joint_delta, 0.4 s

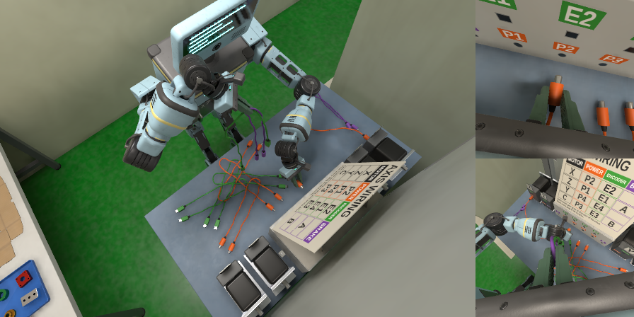R joints 139 31 -57 97 105 -96 27, 434 -81 546, 40 47 -79, 77 -64 0, 5. L joints 95 16 -86 83 45 -76 71, 616 42 55, 50 0 -87, -1 -100 0, 19. Torso joints 441. Base. Camera 807 -381 1198, -37 23 -90, 64 76 -7

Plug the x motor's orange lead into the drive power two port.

R501500500500500500502495 L493471502436495526483481 B500500500
